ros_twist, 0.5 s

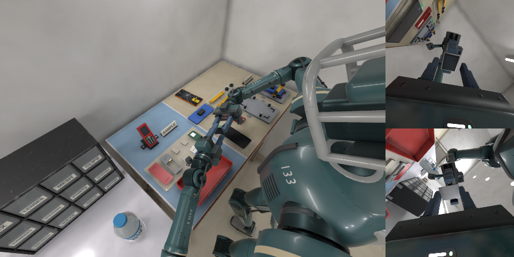R 336 -138 176, 0 100 0, -87 0 50, 44. L 332 -117 180, 0 -100 0, 51 0 86, 53. Base. Camera 233 295 715, 29 -56 -78, -89 -45 0

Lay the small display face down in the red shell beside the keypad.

right_twist: {linear: {x: 0.002, y: -0.120, z: -0.045}, angular: {x: -0.64, y: -0.12, z: 0.05}}
right_gripper: {position: 0.042}
left_twist: {linear: {x: 0.008, y: 0.148, z: 0.001}, angular: {x: 0.34, y: -0.09, z: -0.10}}
left_gripper: {position: 0.110}
cmd_vel: {linear: {x: 0.000, y: 0.000}, angular: {z: 0.000}}
